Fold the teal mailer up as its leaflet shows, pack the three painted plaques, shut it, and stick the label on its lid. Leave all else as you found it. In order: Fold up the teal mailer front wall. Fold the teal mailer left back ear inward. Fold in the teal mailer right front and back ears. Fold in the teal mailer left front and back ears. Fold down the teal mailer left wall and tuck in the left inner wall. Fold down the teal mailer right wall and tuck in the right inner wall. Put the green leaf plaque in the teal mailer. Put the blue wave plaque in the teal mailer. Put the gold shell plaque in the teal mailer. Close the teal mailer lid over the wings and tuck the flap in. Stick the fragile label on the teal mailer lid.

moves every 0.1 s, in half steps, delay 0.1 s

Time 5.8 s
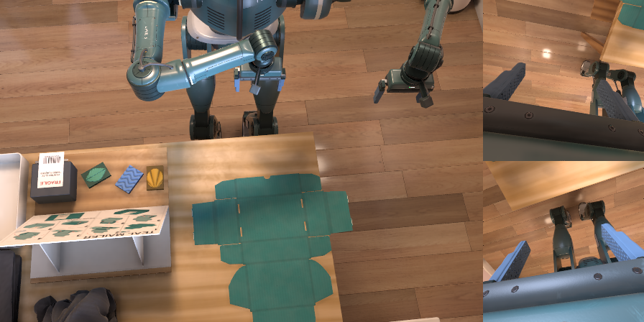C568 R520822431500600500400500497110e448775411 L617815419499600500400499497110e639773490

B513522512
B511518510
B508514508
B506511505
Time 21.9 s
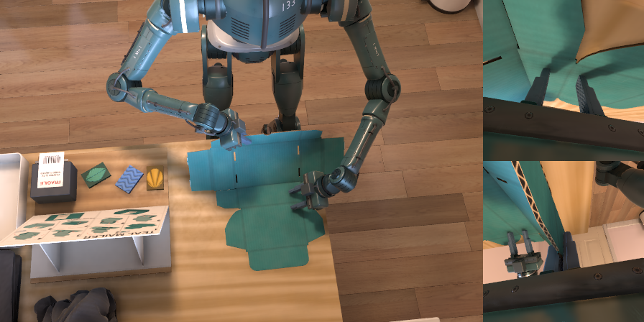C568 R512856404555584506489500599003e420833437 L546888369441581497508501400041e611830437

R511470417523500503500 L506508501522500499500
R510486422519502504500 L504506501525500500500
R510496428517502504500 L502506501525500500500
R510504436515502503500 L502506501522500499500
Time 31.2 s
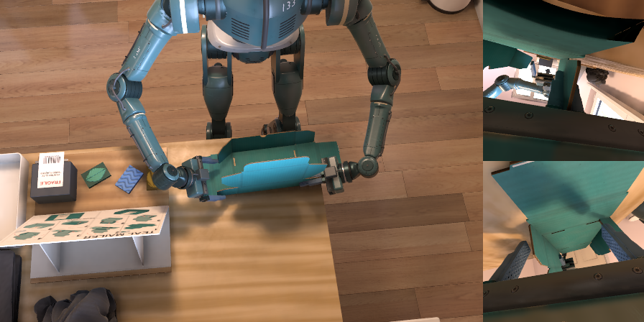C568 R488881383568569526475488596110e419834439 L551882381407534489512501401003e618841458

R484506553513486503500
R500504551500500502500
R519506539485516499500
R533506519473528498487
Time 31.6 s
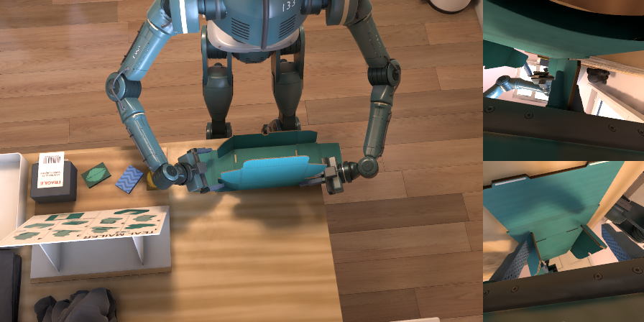C568 R486882394565568535469482593110e418833439 L551882382407534490511500401003e618841458

R533500502472528496500
R527494492481522496478
R522494491489512498500
R523498493496504499490
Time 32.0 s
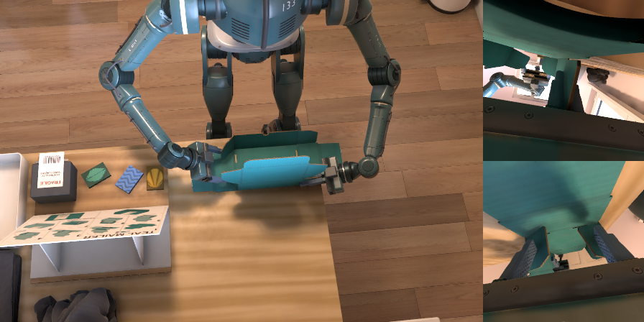C568 R493882394570571510487499599084e412835450 L551882382406534490511500401003e618841458

R529500499500500498485
R533500502500498500481
R540500505500498500500
R542500504500500500510
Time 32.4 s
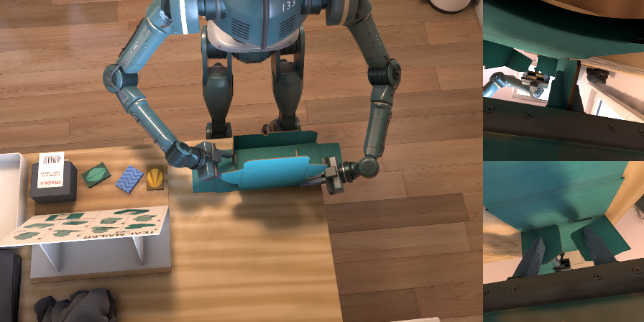C568 R499882394570571509487500599060e415836449 L551882382407534490511500401003e618841458

R539504501
R533510500500500500526
R523514501
R515512501500500500531
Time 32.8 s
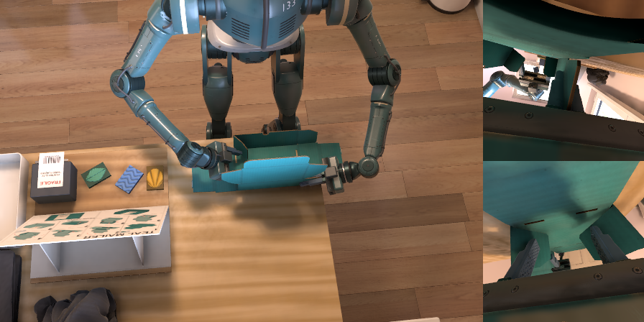C568 R507883394570571509487500599083e419839446 L551882382407534490511500401003e618841458

R510510500
R506508499
R502506500
hold
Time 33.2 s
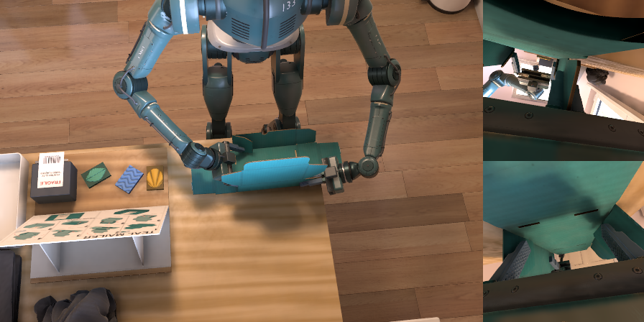C568 R509884394570571509487500599109e421840446 L551882381407534489512501401003e618841458

hold
R500502502
R500500508
R497500515
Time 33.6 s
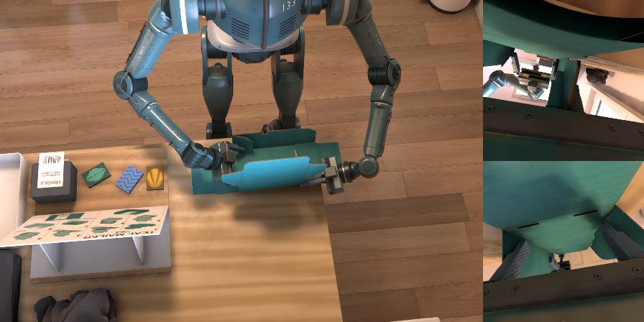C568 R509885395570571509487500599109e421840446 L551882382407534489511501401003e618841458

R499500513
hold
hold
hold
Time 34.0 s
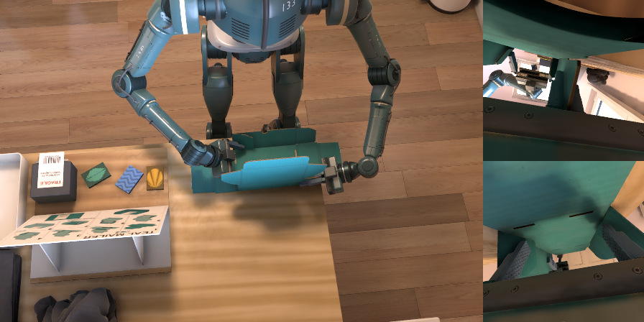C568 R509885397570571509487500599109e420840448 L551882382407534490511501401003e618841458

hold
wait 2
R498500499
hold
hold
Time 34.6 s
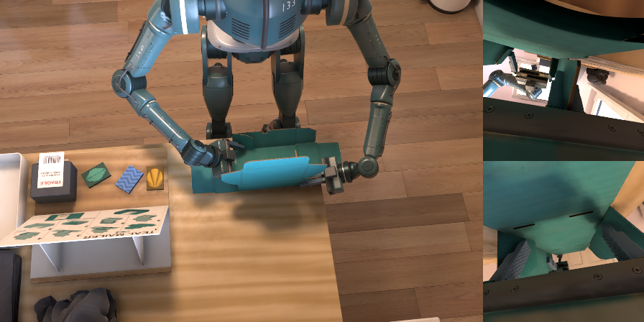C568 R509885396570571509487500599109e420840447 L551882382407534490511501401003e618841458

hold
hold
hold
R498496492500500500490
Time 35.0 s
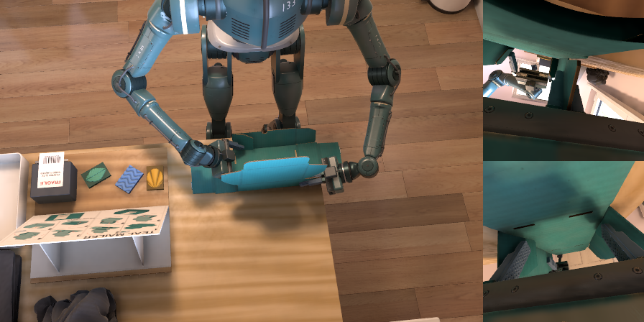C568 R509885396570571509487500599109e420840447 L551882382407534490511501401003e618841458

R496492484500500500490
R493488487500500500490
R486490495500500500466
R472490496
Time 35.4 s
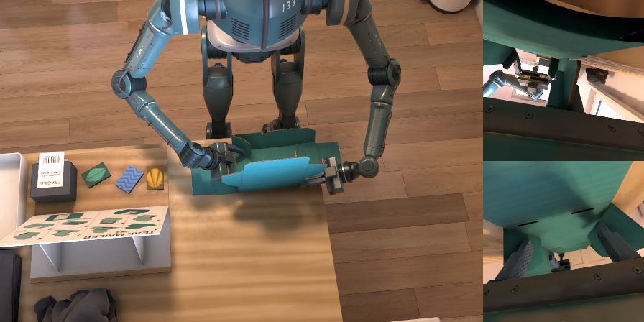C568 R508883394570571509487500599094e420840446 L551882381407534489512500401003e618841458

R460492497500500498490
R447496494500500500469
R441496493496496501500
R451484499477482506500
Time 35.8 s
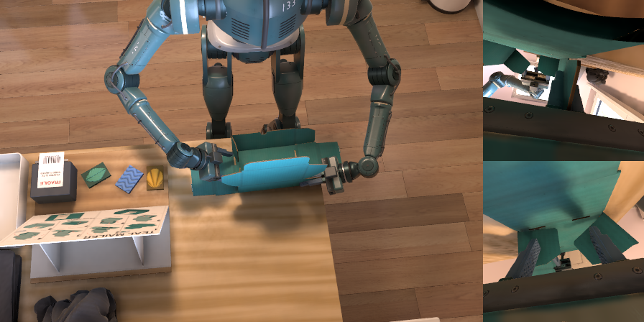C568 R498881393570571509487501599072e415837448 L551882381407534489512500401003e618841458

R467470508456466513500
R478458511433452520500
R484452510418442526500
R492462510423446529500
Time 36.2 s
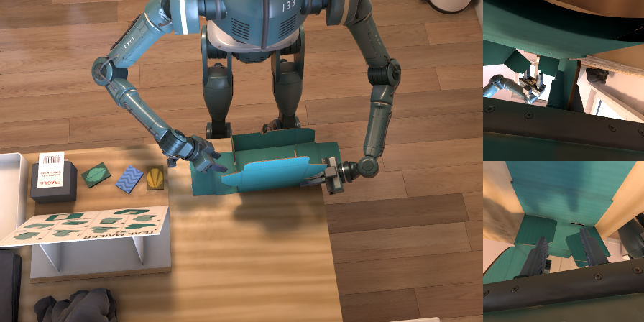C568 R490874395560580498457535583049e407831451 L551882382407534489512500401003e618841458

R500476510431452531500
R507486511436456536500
R511488512436460544500
R518490514436460552500
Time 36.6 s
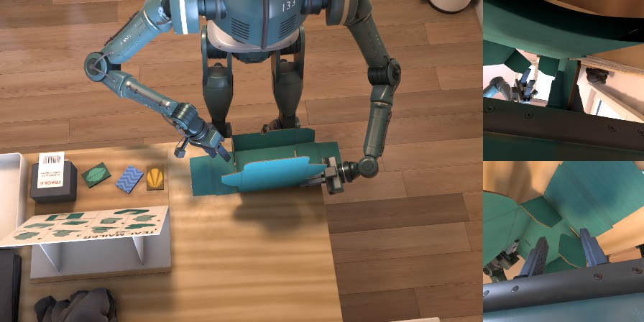C568 R491869397543586472421551535049e403826452 L551882382407534489512500401003e618841458

R522490513438462560500e542534469
R526490512440466568500
R529488512443472565500
R520490508465484541500
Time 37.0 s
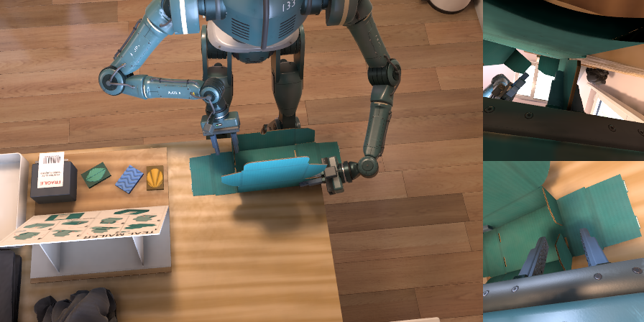C568 R496867401515579441401513492049e412833446 L551882382407534489512500401003e618841458

R506496501487496513500
hold
hold
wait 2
R501528496475502498495
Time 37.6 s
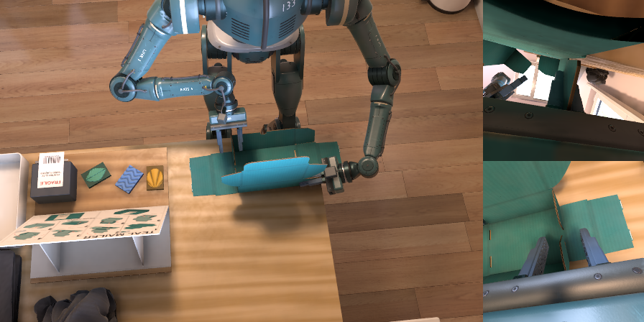C568 R498866401509574433401500487049e419838444 L551882382407534489512500401003e618841458

R503554493450502495500
R506556499453498495500
R506550499468498495500e502512526
R505544495483498498500
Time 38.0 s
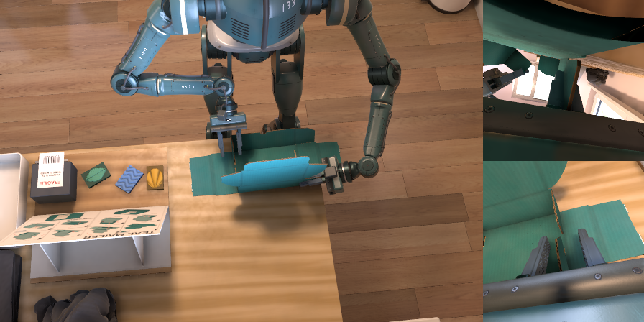C568 R498875400510554416401499487044e418841452 L551882382407534489512500401003e618841458

R504536489
R504516472
R506496455502500500491
R505490453
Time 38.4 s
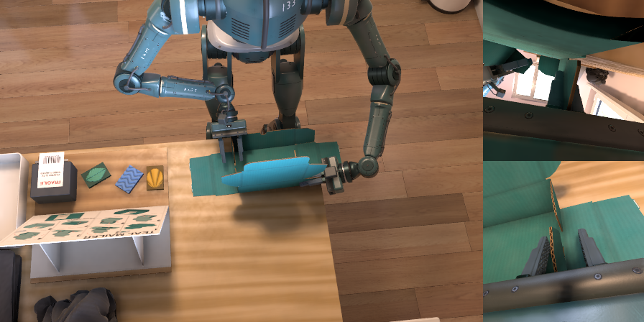C568 R499881397512547412401500486044e420842452 L551882381407534489512500401003e618841458

R504492458500500500485
R502494467e507494478
R503496477500500500473
R502498489
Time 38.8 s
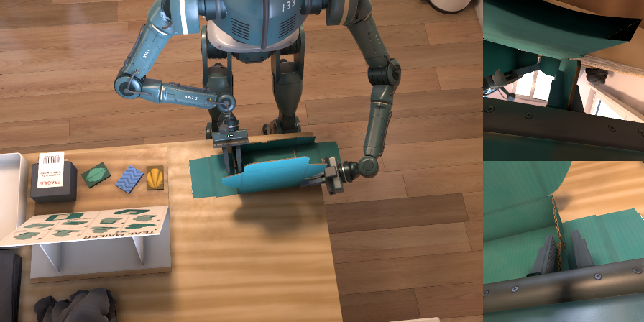C568 R500880388512547413401500487026e421841448 L551882381407534489512500401003e618841458

hold
R500500498
R500500498
hold
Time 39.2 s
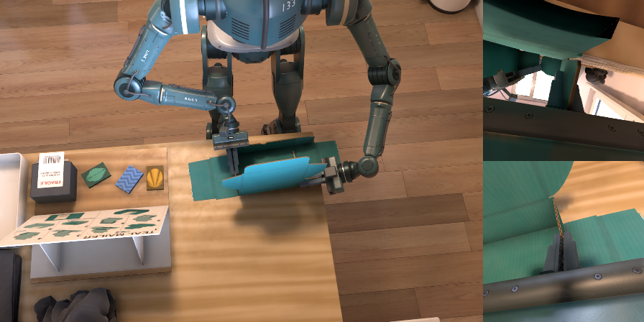C568 R501879387512548413401500486003e421841447 L551882381407534488513500401003e618841459

L500500502500502500512
hold
hold
hold
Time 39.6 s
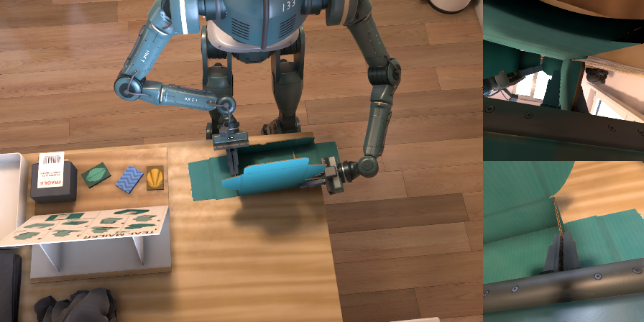C568 R501879387512548413401500486003e421841447 L551882382407534489512500401015e618841459

R500500500 L504500499500500498540
L520498497502500489540
L536498496503500479540
L545502500504500472533
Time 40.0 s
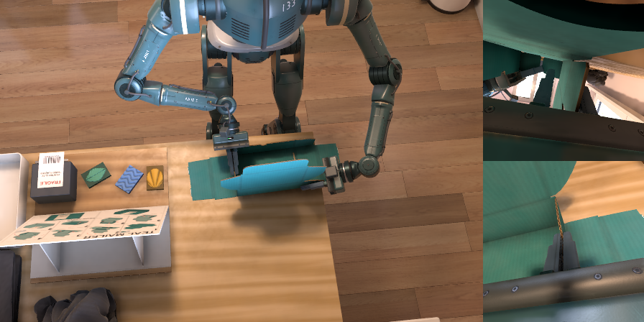C568 R501879387512548413401500487002e421841447 L553882381408537489512500401032e620840458

L548506505503500470500
L548510513505500468500
L545510516503500470500
L529506512502500481500
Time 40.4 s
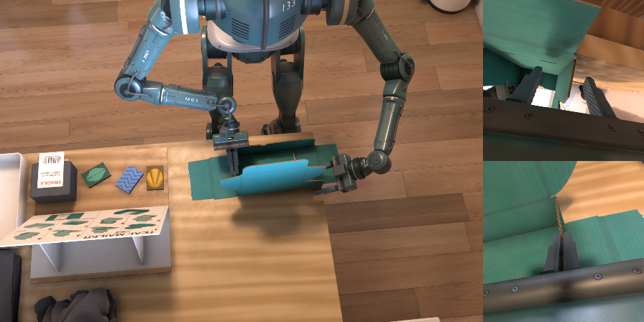C568 R501879387512548413401500487002e421841447 L564884382419557490512500401065e627834459

hold
hold
hold
hold
L499502529516518498540
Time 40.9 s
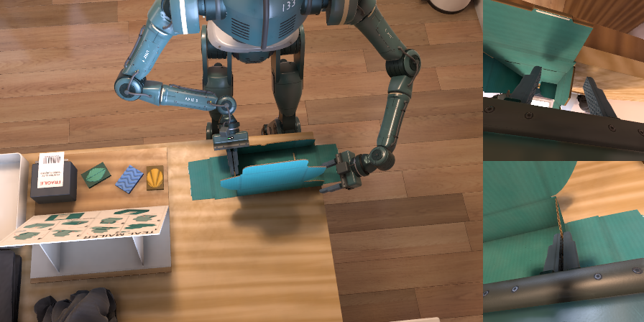C568 R501879387512548413401500487002e421841447 L568884384424564491512500401065e630831460

L499502558530534497540e494486466
L498492560531536499540
L496484554527530502534
L491478549523526503500
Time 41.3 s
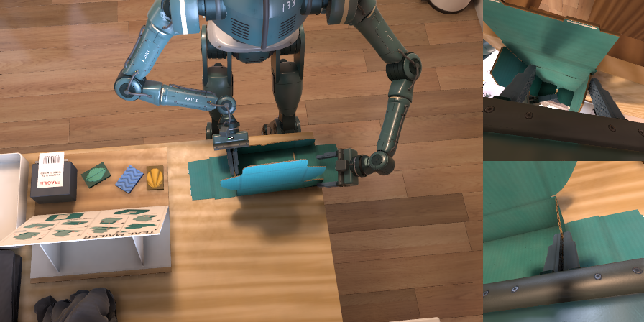C568 R501879387512548413401500487002e421841447 L568884393425565516493517402085e629829455

L487476542521524503500
L479480534515518503500
L471484525507508503500
R500500500500502500500 L466492522498498500500
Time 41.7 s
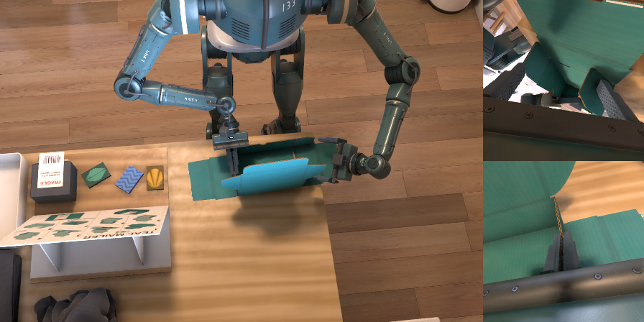C568 R501879387512548413401500486002e421841447 L565879402429559538477531408110e627829452

L470498521487486497500
R502500500 L485506516471468488500
L504512509459454483500
L523516501449446485500
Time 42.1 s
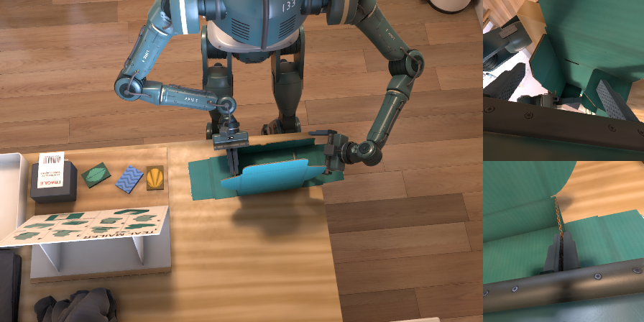C568 R501879387512548413401500487002e421841447 L559879407428565522489521403110e633828461

L533516490446446490500
L531510474456458496500
L525506459469472499500
L513502450485486499500
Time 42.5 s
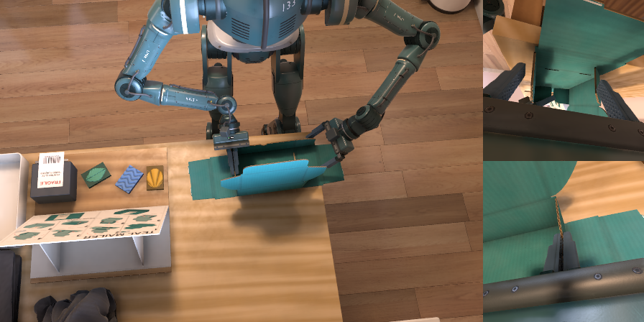C568 R501879387511548413401499487002e422841447 L565882405434569471527485405110e643821480

L497500453500500500500
L480502466517516502500
L465504482528526504487
L463498500528526504500
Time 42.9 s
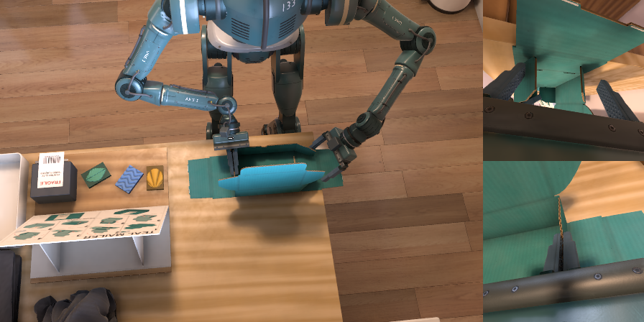C568 R501879386511548413401500488003e422841447 L565883396434569470527484405110e640825475

L471494515521522503474
L477496514511512504500
L475500508502502501490
L472500503500500500486
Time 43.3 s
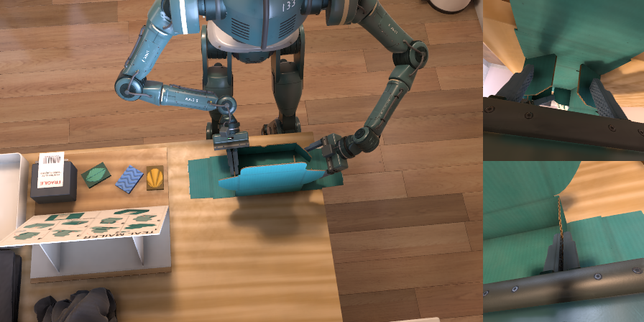C568 R501879387511548413401500487003e422841447 L558882397430571492512500401083e635829466

L467500498500500500478
L460500495e485508481
L456502496500498502508
L460506495
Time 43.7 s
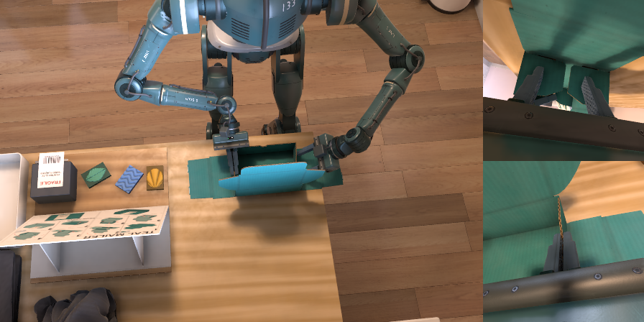C568 R501879387511548413401500487003e421841447 L551882397430571492512500401060e632830463

L466512496500500500524
L477514497
L483510498500500500530
L489502498
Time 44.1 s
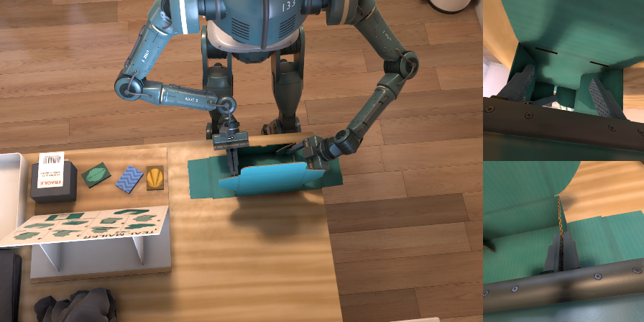C568 R501879387511548413401500487003e421841447 L544884396430571492512500401087e629833460

L494494499
L496492501
hold
hold
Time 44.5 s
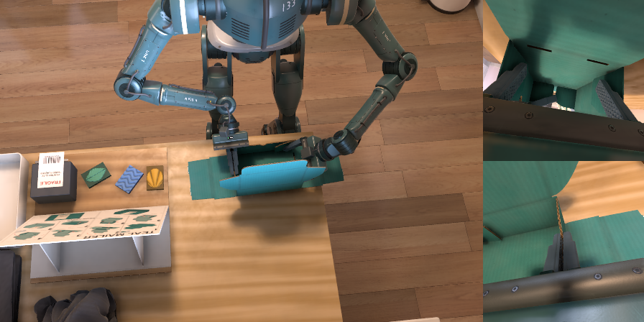C568 R501879387512548413401500486002e421841447 L543884396430571492512500401106e628833460

hold
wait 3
L498498500500500500490
L498502500500500500490
L502504500500500500490
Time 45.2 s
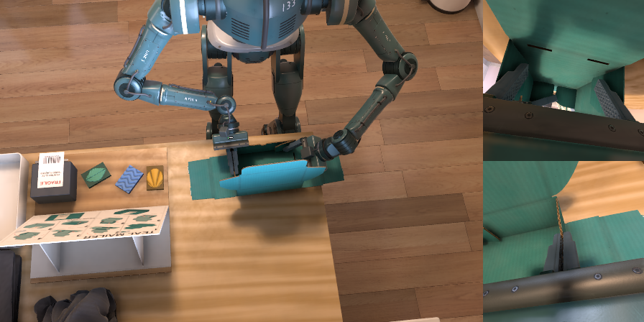C568 R501879387512548413401500486002e421841447 L543883396430571492512500401098e628833460

L509500502500500502490
L517494502500500500490
L529492501500500500479
L540492503500500500490
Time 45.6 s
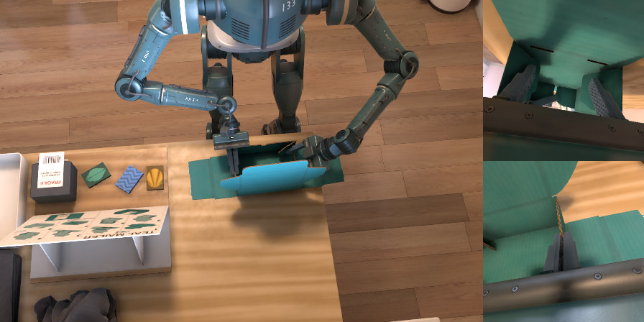C568 R501879387511548413401500487002e422841447 L545883396430571492512500401077e629833460

L553494508500500500477
L564496510496502501460
L566496509483516498460
L563492508468534495460
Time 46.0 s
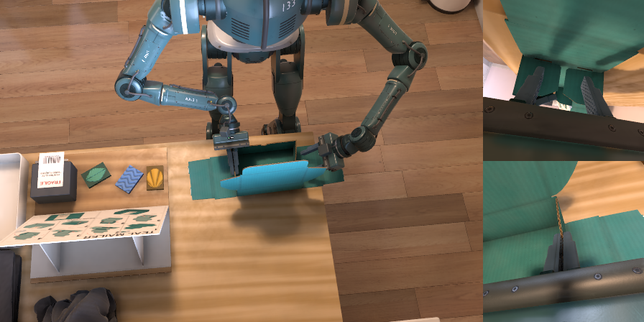C568 R501879387511547413401499487002e422841447 L558882398430570491510497401053e635829465

L563488508449552494460
L563488508435566493460
L563492508432568491500
L563498506437564492500
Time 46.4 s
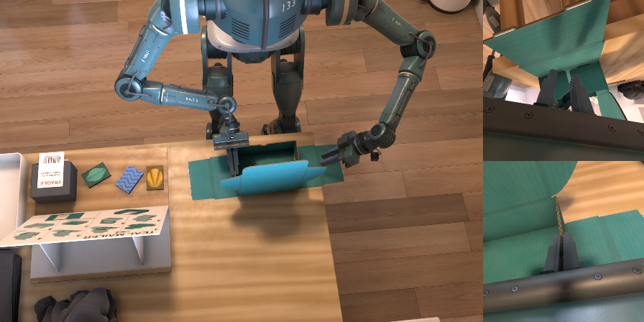C568 R501879387511547413401499487002e422841447 L572879400430570491469458415017e640824471

L563504504441560493500
L564508503441558493500
L564512503441558493500
L558516503445554494500e503496505
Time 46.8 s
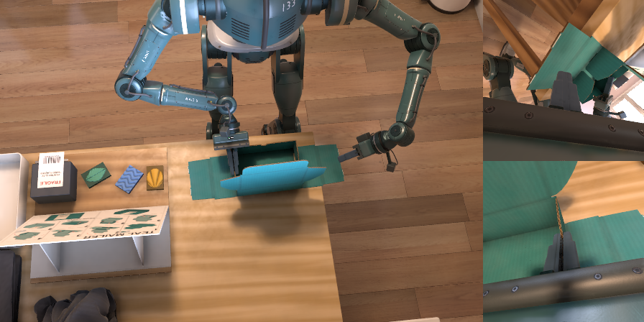C568 R501879387511547413401499487002e422841447 L587881401429570491437432463000e643821476

L535512502467534498500
L512502499487512499500
hold
hold
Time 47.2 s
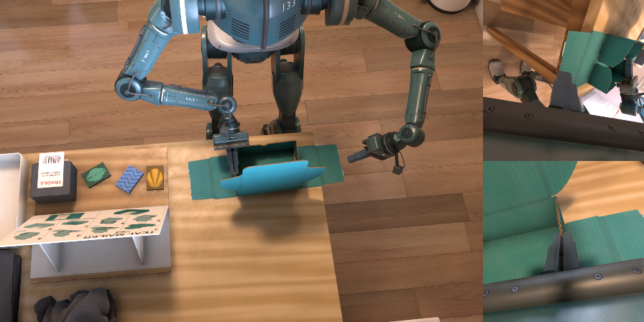C568 R501879387511547413401499487002e422841447 L593882401428569491431428492000e643820477

R496500499500500492500 L500512500500500502500
R494500499502500483500 L498520499501500504500
R491500498504500481500 L496522499499500504500
R491500498503500479500 L496518499
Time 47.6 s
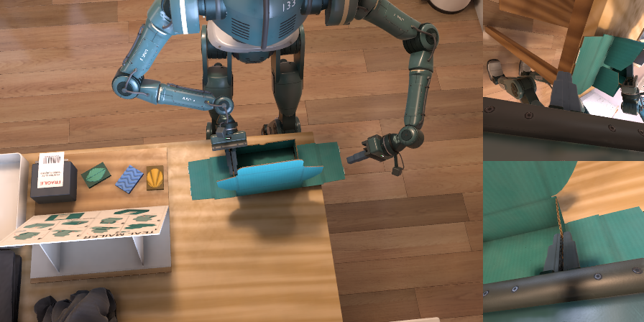C568 R500879387515547413401507487002e420840448 L593885401427568491433427492000e642822476

R494502499502500481500 L498512499500500502500
R496502499503500485500 L491506498
L466504494
L443498493
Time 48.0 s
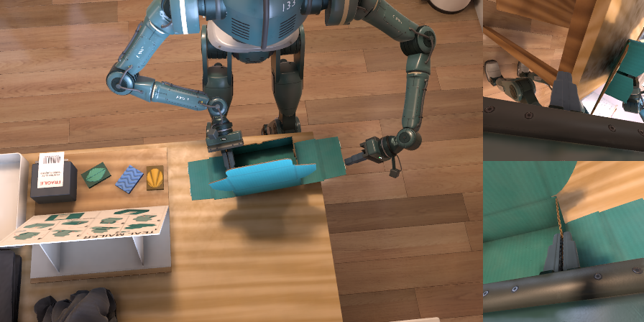C568 R499879386521546414403520487002e416838450 L591888400426567491434426492000e641824476

L449472494
L468448495
R502500501499500504500 L477438497
R504500501498500511500 L473440498
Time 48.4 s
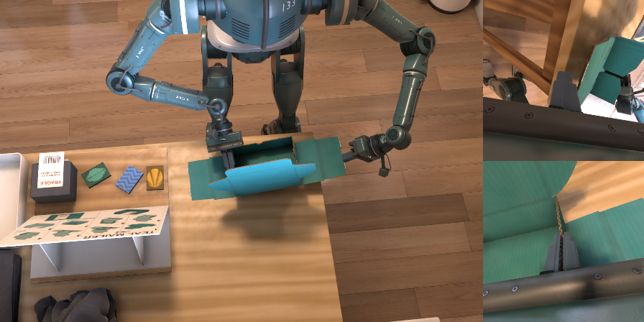C568 R499879386521546414403519487002e416838450 L581880399426567491433426492000e641824475

R506500501499500515500 L468452495
R506500501498500517500 L466470496500500500515
R506500501498500517500 L464484496
R506500501499500515500e515504486 L462492495500500502530
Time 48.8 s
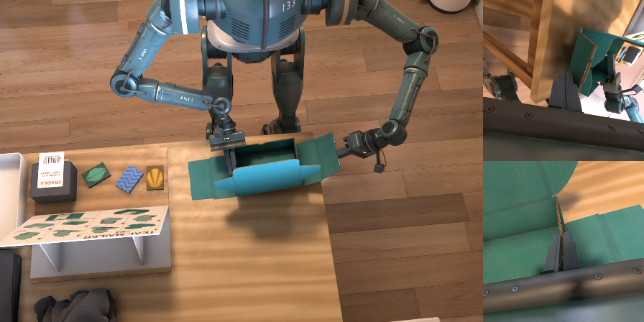C568 R500879387515547413401508487002e418840449 L574871398427567491433426492004e642822473

R506502501498500511500 L458498496
R504502499498500509500 L453502495500500500527
L452504495
L452506495500500500514
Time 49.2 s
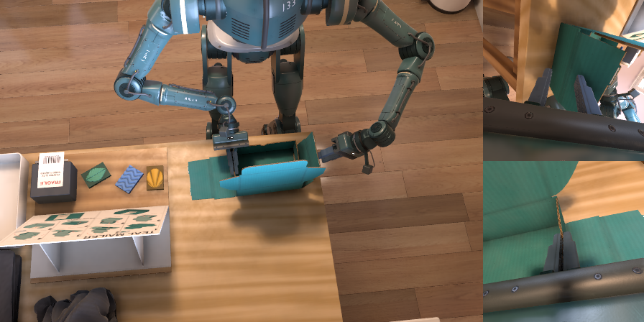C568 R501879387512547413401499486002e421841447 L565870397426567491434426492040e639825470

L453506493
L455502490
L458502487501500496500
L462504488502500489500
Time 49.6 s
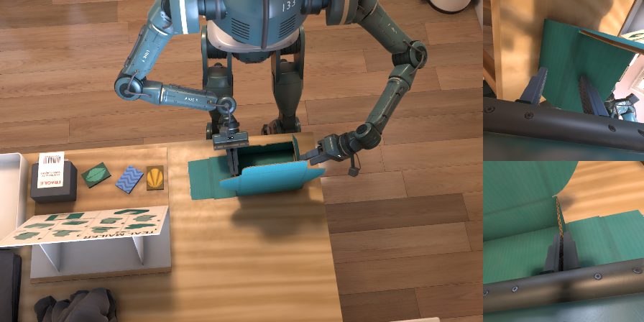C568 R501879387512547413401499487002e421841447 L554871395427567491433426492049e635829466

L470508493504500472500
L477512497506500455500
R504500501 L486520495496494441500
L492526494484488434500
